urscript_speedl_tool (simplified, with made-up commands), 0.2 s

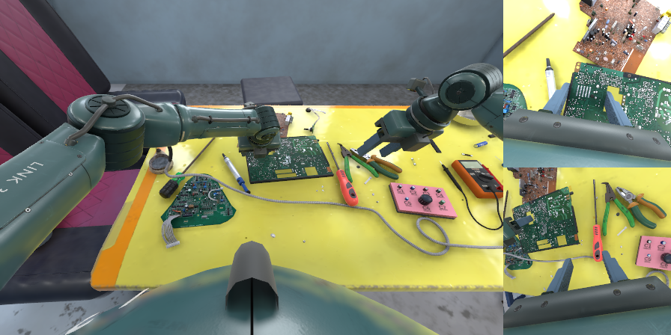R 292 374 391, -24 93 27, 97 21 16, 55. L 11 493 512, -8 88 47, 99 2 13, 63. Base. Head 0 48. Camera 1162, 0 74 67, 100 0 0

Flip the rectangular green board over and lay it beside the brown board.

right: speedl(in_tool([-0.026, 0.007, 0.096, -0.40, -0.54, 0.21]), a=5)
right: rq_move(127)
left: speedl(in_tool([0.005, 0.001, 0.024, 0.00, 0.00, 0.00]), a=5)
left: rq_move(133)
set_base([0.000, 0.000, 0.00])
set_head([0.00, 0.00])
